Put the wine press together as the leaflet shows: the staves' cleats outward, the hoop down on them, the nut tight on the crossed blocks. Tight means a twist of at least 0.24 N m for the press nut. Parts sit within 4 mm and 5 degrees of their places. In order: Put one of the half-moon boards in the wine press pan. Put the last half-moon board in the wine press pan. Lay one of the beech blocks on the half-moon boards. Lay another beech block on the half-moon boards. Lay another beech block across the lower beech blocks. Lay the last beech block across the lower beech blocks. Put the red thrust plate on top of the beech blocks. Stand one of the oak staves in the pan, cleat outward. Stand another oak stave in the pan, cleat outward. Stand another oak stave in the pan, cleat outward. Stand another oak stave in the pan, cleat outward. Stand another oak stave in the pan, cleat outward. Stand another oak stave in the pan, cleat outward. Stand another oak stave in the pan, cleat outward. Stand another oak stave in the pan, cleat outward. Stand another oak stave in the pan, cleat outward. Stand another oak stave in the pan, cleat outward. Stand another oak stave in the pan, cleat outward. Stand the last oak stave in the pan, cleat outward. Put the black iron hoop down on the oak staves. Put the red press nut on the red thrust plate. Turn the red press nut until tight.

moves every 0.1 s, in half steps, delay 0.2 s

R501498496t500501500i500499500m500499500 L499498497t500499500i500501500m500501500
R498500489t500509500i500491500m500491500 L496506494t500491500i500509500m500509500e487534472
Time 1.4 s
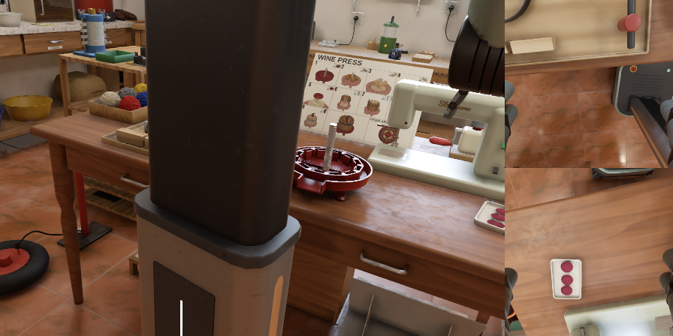C524 R620548440500600500419500558126t500425646i512574647m488574647e576512377 L466548507500600500581500442126t500575645i512426647m488426647e408440483

R492504476t500512500i500488500m500488500 L491522488500496500500t500488500i500512500m500512500
R486508463499500497500t500511500i500489500m500489500 L485536482500488500500t500489500i500511500m500511500
R480510444t500508499i500490499m500490499 L477554475497464501500t500491500i500511500m500511500
R474510431497500497500t500507500i500489500m500489500 L470570470495440502500t500493500i500511500m500511500
R468510418497498497500t500506500i500489500m500489500 L462586463492420504500t500494500i500511500m500511500
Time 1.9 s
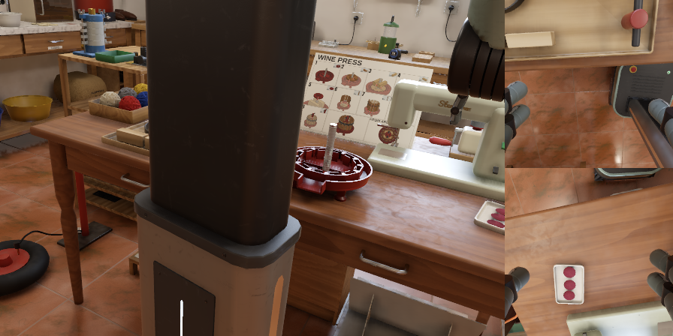C524 R618549433501600499419502558104t500438646i512560647m488560647e573513370 L462556504500600498588499452105t500562646i512440647m488440647e403458469

R460506409498498495500t500506500i500488500m500488500 L454594458490406503500t500494500i500511500m500511500
R458498404498496495500t500507500i500489500m500489500 L444590450491400501500t500494500i500511500m500511500
R455490405495496496500t500508500i500489500m500489500 L434582442490398498500t500493500i500511500m500511500
R456486416495496496500t500508500i500489500m500489500 L437570443492418499500t500492500i500512500m500512500
R463484431497496497500t500509500i500495500m500495500 L449560452496450499500t500491500i500512500m500512500
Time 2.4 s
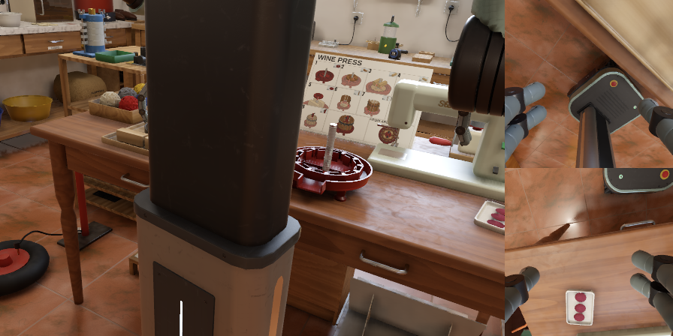C524 R607550409506600496417507556078t500448646i512543647m488543647e562510346 L449580492504599490593500536079t500552646i512456647m488456647e404474450

R474484448t500509500i500495500m500495500 L466546464500476500500t500491500i500512500m500512500
R485488465498498499500t500509500 L481534476t500491500i500512500m500512500
R493494483t500499500 L493518489500500500500t500491500i500506500m500506500
R498498495t500505499i500493499m500493499 L499506497t500489500i500506500m500506500
Rt500504500i500499500m500499500 Lt500488500
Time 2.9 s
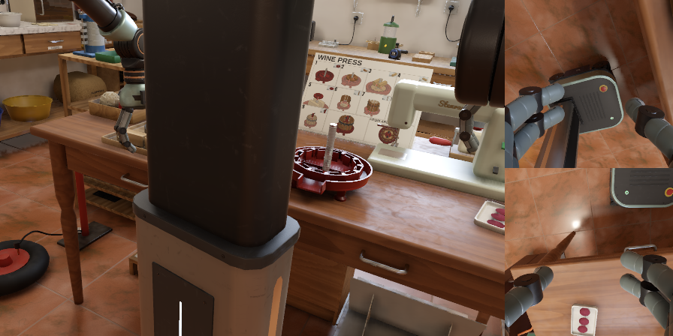C524 R600546397508600495416509554059t500460646i512536647m488536647e555505334 L440592484508599490582500557050t500539646i512473647m488473647e405478442

Rt500508499i500496499m500496499 Lt500499499
Rt500502500i500503500m500503500 Lt500493498i500506498m500506498
Lt500495500i500500499m500500499
R503500497t500499500 L503496499t500492499i500504499m500504499
R503500497 L503496499t500489497i500507498m500507498
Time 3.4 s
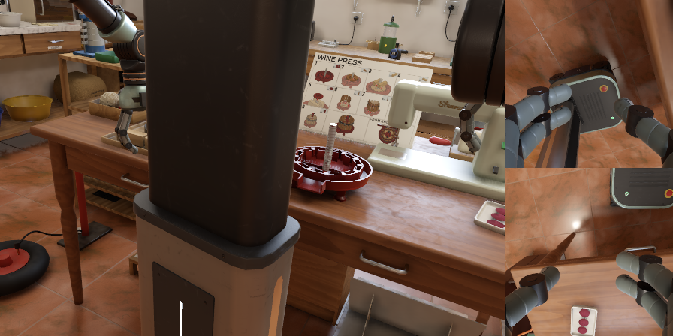C524 R600546397508600495416509554053t500464645i512534646m488534646e555505334 L440592484508599489582500557033t500528645i512478646m488478646e405478442

R503500497 Lt500499500i500498501m500498501
L501498498t500502501
hold
hold
hold
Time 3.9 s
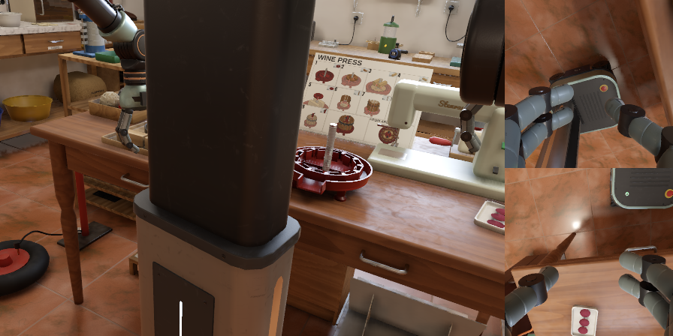C524 R600546397508600495416509554054t500464645i512535646m488535646e556505333 L440592484508599489582500557031t500525645i512477647m488477647e405478442

B498503495
B496507486
B493511477
B491516468
B488520460
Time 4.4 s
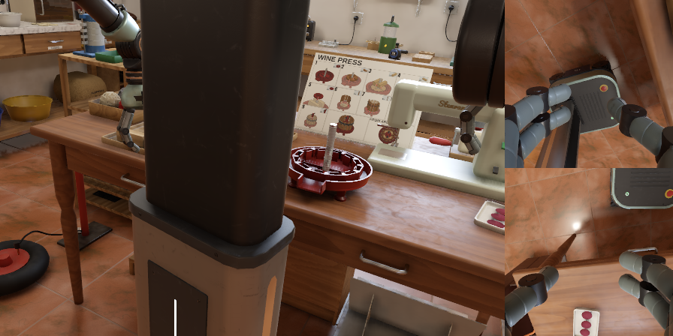C524 R598547393507600494418509557054t500464645i512535646m488535646e551505331 L442591486507599489584500554032t500525645i512476647m488476647e404478446

B486524452
B485528445
B483531438
B481535431
B480537426
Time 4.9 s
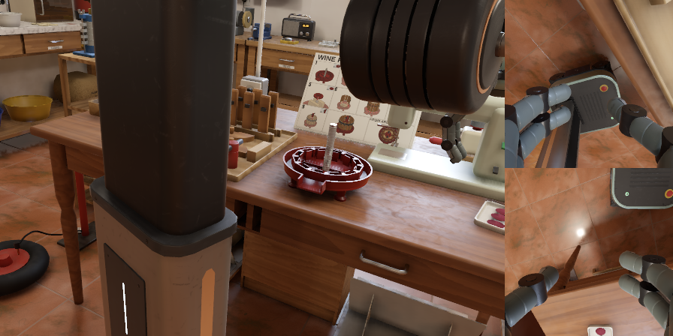C524 R582546379506600493430509571054t500464645i512535646m488535646e525505327 L446591500505599488593500537032t500525645i512476647m488476647e402478467

B480538424
B479541419
B478542418
B478541419
B479541419
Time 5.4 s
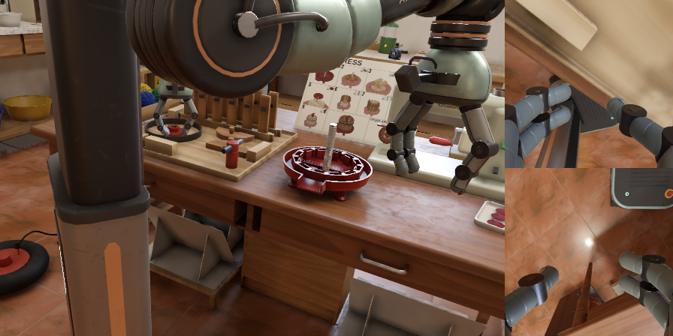C524 R553546363504600492454509588054t500464645i512535646m488535646e484505330 L458591518501599487600500509032t500525645i512476647m488476647e407478500

B479541418
B479540420
B480537426
B481536430
B482533435
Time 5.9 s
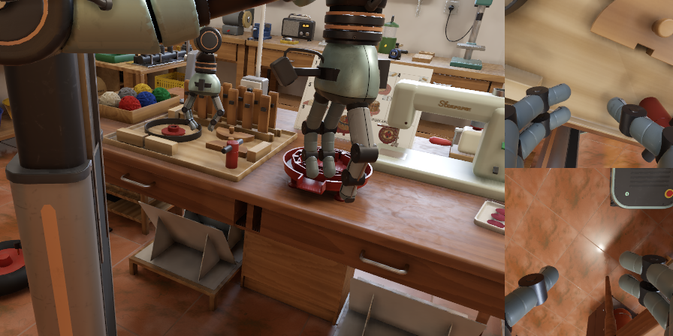C524 R521546356502600491481509598054t500464645i512535646m488535646e445505345 L475592533498599487598500479032t500525645i512476647m488476647e421478529

B484529442
B486526448
B488521457
B490517464
B492513473
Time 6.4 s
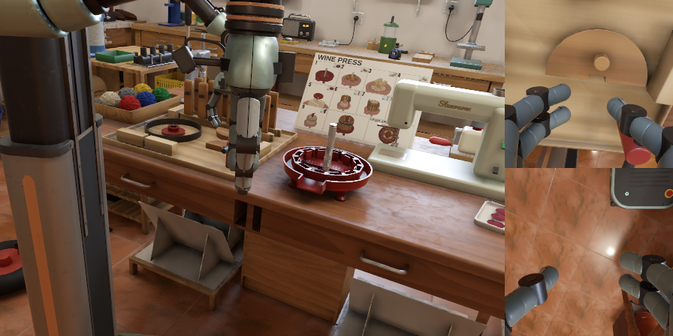C524 R498546358500600491502509600054t500464645i512535646m488535646e421505362 L490592540495599488591500459032t500525645i512476647m488476647e436478548

B495509482
B497505491
hold
hold
L505488493
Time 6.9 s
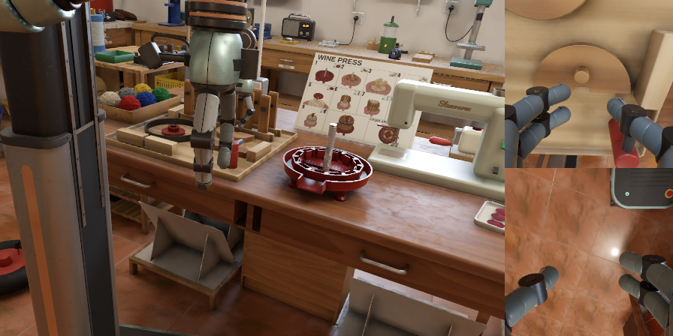C524 R491546359499600491508509599054t500464645i512535646m488535646e415505368 L494592541494599488589500454032t500525645i512476647m488476647e441478552

L505480491
L504496495
L501514496
L501514498
L499504497
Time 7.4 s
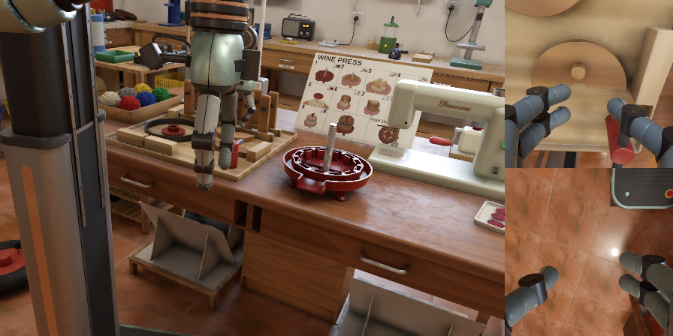C524 R492546359499600491508509599054t500464645i512535646m488535646e415505368 L495591540494599488589500454032t500525645i512476647m488476647e441478552

hold
hold
L497504509
L491512518502502501500
L493518519
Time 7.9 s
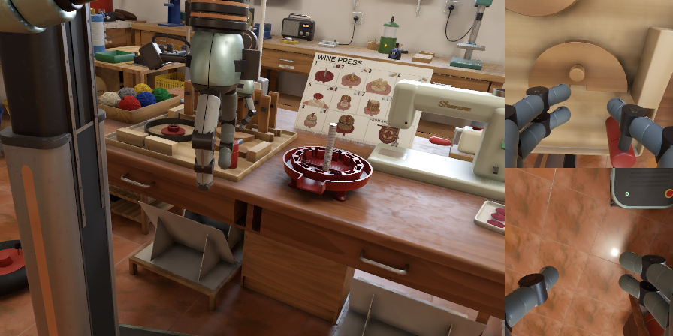C524 R492546359499600491508509599054t500464645i512535646m488535646e415505368 L495592540494599488589500454032t500525645i512476647m488476647e441479551

L496520511
L497514503
hold
hold
hold
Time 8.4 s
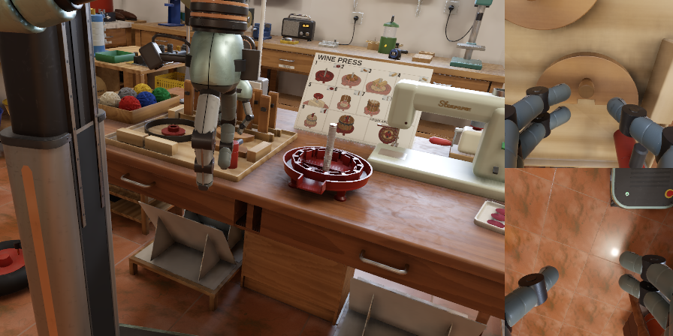C524 R492546359499600491508509599054t500464645i512535646m488535646e415505368 L494596543494599489588500453032t500525645i512476647m488476647e441482549

L498506499t500495500i500505500m500505500
L498516499500498500500
L499520497i500505500m500505500
L501518498t500495500i500505500m500505500
L501516498t500495500i500505500m500505500
L499514497i500505500m500505500
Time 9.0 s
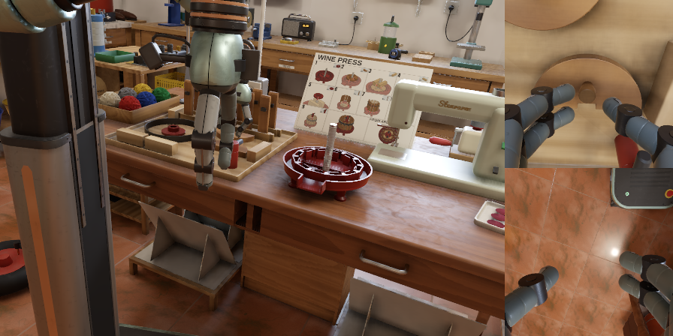C524 R492546359499600491508509599054t500464645i512535646m488535646e415505368 L494600543494599489589500454023t500520645i512481647m488481647e442486546

L499512497t500495500i500505500m500505500
L498512499t500495500i500505500m500505500
L500508500i500505500m500505500
L500504500t500497499i500503499m500503499
Lt500489495i500508496m500509496
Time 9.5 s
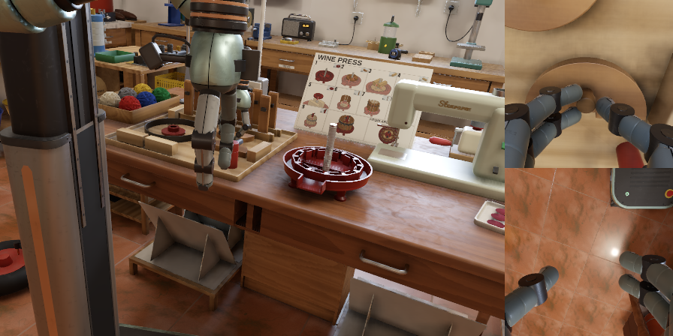C524 R492546359499600491508509599054t500464645i512535646m488535646e415505368 L493604543494599489589500454010t500514646i512487647m488487647e442489543

L500498500t500482491i500513494m500515493
L500480500t500483492i500512495m500513494
L502458501t500485493i500510496
L514444509t500488494i500508497m500512495
L531438515498500499500t500487494
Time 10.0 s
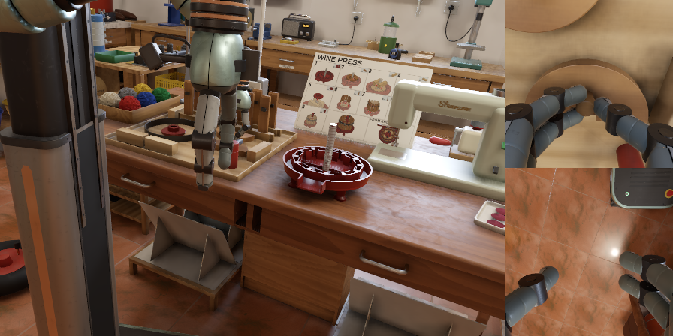C524 R492546359499600491508509599054t500464645i512535646m488535646e415505368 L494602543494599489589500454006t500512645i512490646m488488647e442485546

L566442500t500485493i500510496m500514494
L595450479t500483491i500511495m500516493
L612460460t500482491i500512495
L616468450
L614474443t500482491m500517493
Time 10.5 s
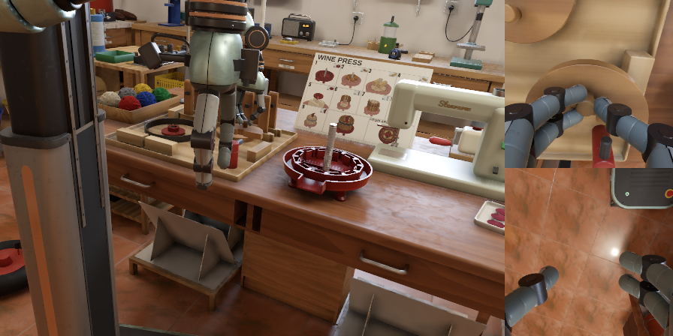C524 R491546359499600491508509599054t500464645i512535646m488535646e415505368 L510587542494599488589500454006t500512645i512490646m488488646e451484551

L613476439500498500500
L615480435
L613484434
L609488433
L602492435
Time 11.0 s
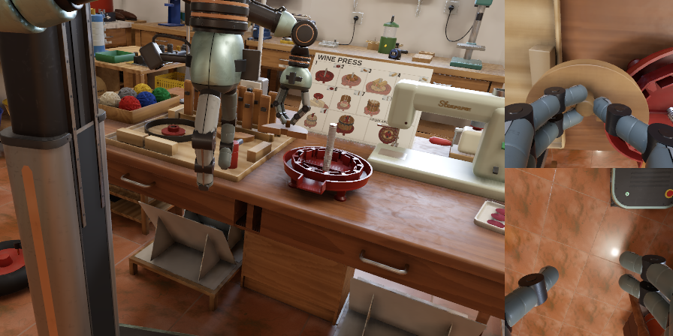C524 R492546359499600491508509599054t500464645i512535646m488535646e415505368 L540582526494599488589500455005t500512644i512490646m488488647e471501533

L587498442
L564504451
L538510465
L514510478
L504506489
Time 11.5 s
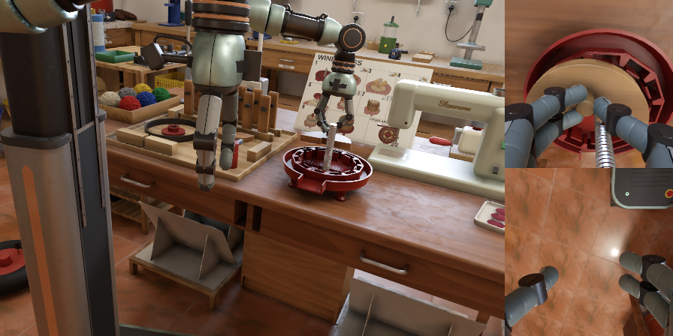C524 R492547358499600491508509599054t500464645i512535646m488535646e415505368 L563582511494599488589500454005t500512644i512490646m488488647e490505515

hold
hold
hold
Lt500483492i500511496m500517492
hold
L497498501
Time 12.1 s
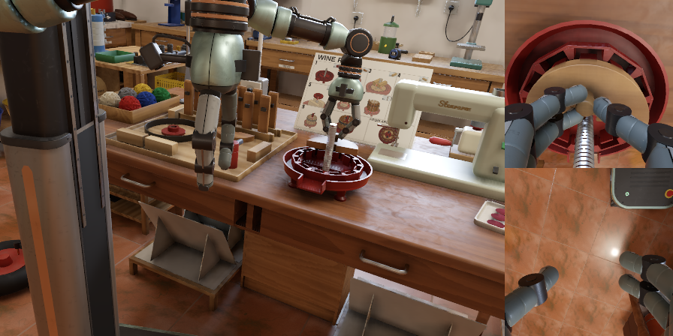C524 R492547359499600491508509599054t500464645i512535646m488535646e415505368 L565583509494599488589500454005t500512644i512490646m488488647e491505513

L497498503
hold
hold
Li500510496m500516493
hold
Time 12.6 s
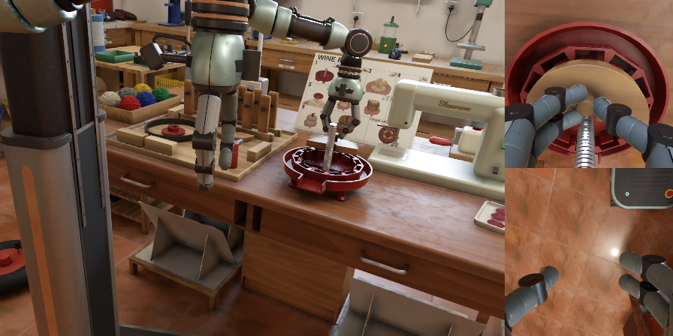C524 R492547359499600491508509599054t500464645i512535646m488535646e415505368 L565583509494599488589500454005t500512645i512491646m488488647e491505514

L497498497502500501500
L495498492
L494498487504498501500
L494500487t500484492i500509496
L494500487504500501500
L493500489504500501500
L495504492
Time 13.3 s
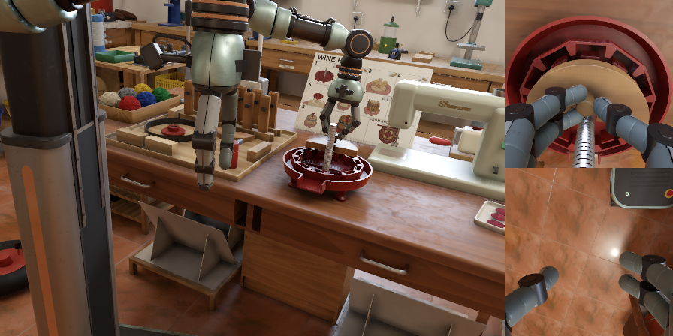C524 R492547359499600491508509599054t500464645i512535646m488535646e415505368 L564584507493599491589502455005t500512645i512490646m488488647e491506511

L496512494
L497516497
L498516499
L500516500
L500516500
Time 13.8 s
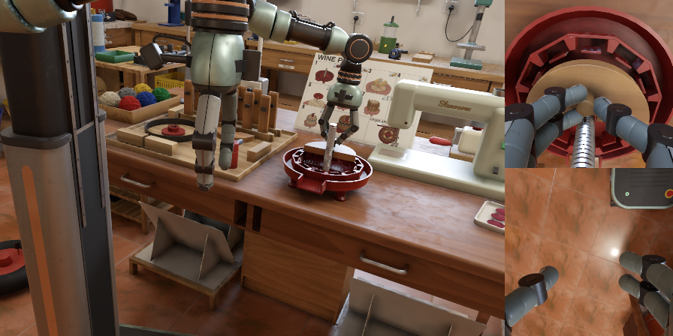C524 R492547359499600491508509599054t500464645i512535646m488535646e415505368 L563587506492599492589503455005t500512645i512490646m488488647e491506509

L497514501
L499516504
L499518504
L499516502
L498512499
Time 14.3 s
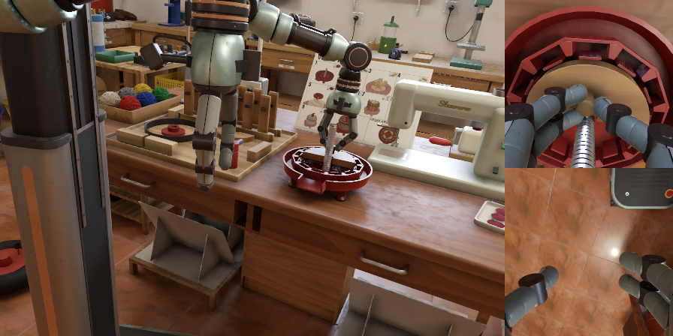C524 R492547359499600491508509599054t500464645i512535646m488535646e415505368 L563592506492599492589503455005t500512645i512490646m488488647e494506508

L497510497
L497508497
L499504497
L498502499
hold
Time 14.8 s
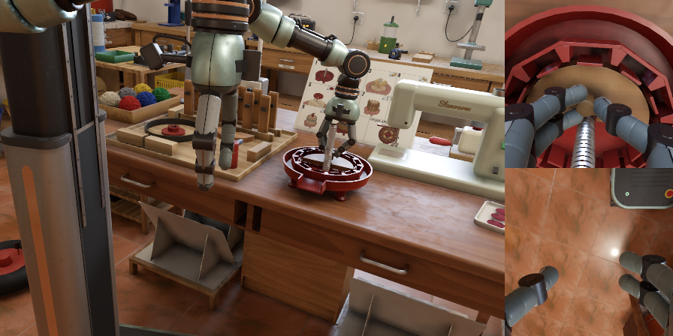C524 R492547359499600491508509599054t500464645i512535646m488535646e415505368 L563596506492599492589503455005t500512645i512490646m488488647e495505507

Lm500517492
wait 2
Lt500491496i500505498m500509496
Lt500499500i500501500m500500501
Lt500502500i500499500m500499500
Lt500503500i500497500m500498500
Lt500504500i500496500m500497500
Lt500508500i500490500m500492499
Lt500511500i500485500m500488499
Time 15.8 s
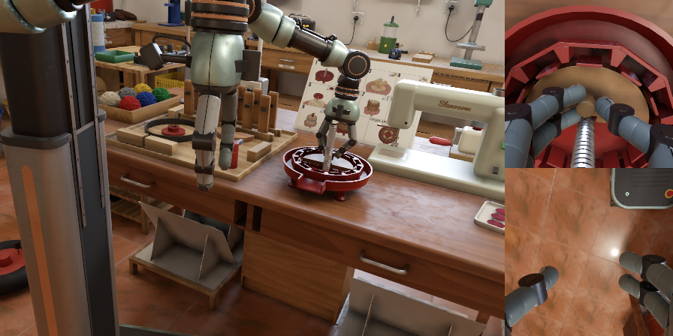C524 R492547359499600491508509599054t500464645i512535646m488535646e415505368 L563596506492599492589503455012t500515645i512488646m488485647e495505507

Lt500508500i500489500m500491499
Lm500495500
Li500499501
L498488499
L498470499
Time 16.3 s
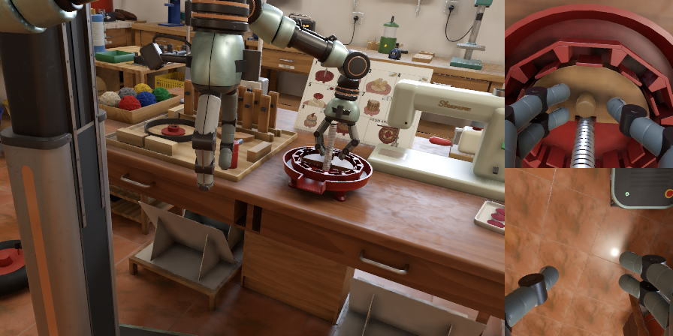C524 R492546359499600491508509599054t500464645i512535646m488535646e415505368 L563596506493599492589503455033t500525645i512475646m488475646e495505507

L491458507500502500500
L479458518500508500500
L458468534500526500500
L439480550499554502500
L429490562499580502500
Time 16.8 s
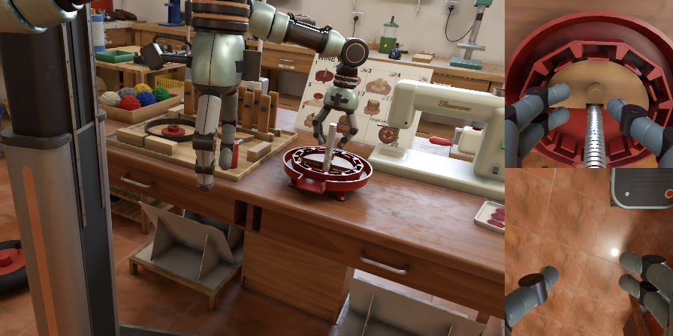C524 R492547358499600491508509599054t500464645i512535646m488535646e415505368 L559587510492599493585503447033t500525645i512475647m488475646e487507513

L426496563497594501500
L429500562497600501500
L430502560497602501500
L428502559497602501500
L427504561499604502500
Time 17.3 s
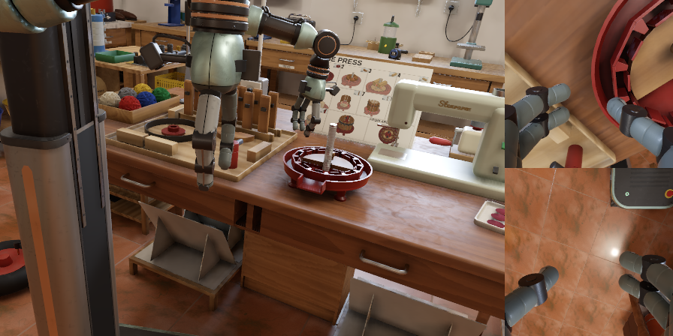C524 R492546359499600491508509599054t500464645i512535646m488535646e415505368 L540587527488599500517502402033t500525645i512475647m488475646e472504527

L428504559500602500500
L427506561499604502500
L426506563499604502500
L427506561499604502500
L425506560499604502500
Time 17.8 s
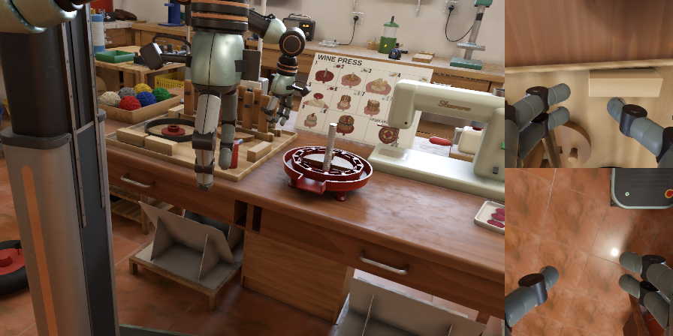C524 R492546359499600491508509599054t500464645i512535646m488535646e415505368 L522588543492599510430502429033t500525645i512475647m488475646e455494541

L428508559499604502500
L430510560499602502500
L429512562501600503500
L432512558502586501500
L439516552500564500500
